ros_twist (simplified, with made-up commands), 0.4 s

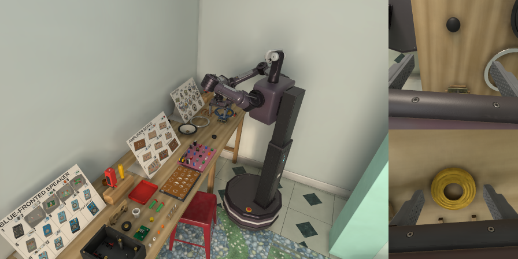R 539 -214 828, 0 0 -100, 31 -95 0, 85. L 364 179 1010, 0 0 -100, 96 28 0, 110. Base. Camera -634 1457 1964, 58 -59 -57, -70 -71 3

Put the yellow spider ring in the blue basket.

right_twist: {linear: {x: 0.001, y: 0.000, z: -0.020}, angular: {x: 0.00, y: 0.00, z: 0.00}}
right_gripper: {position: 0.085}
left_twist: {linear: {x: 0.000, y: 0.000, z: 0.000}, angular: {x: 0.00, y: 0.00, z: 0.00}}
left_gripper: {position: 0.110}
cmd_vel: {linear: {x: 0.000, y: 0.000}, angular: {z: 0.000}}
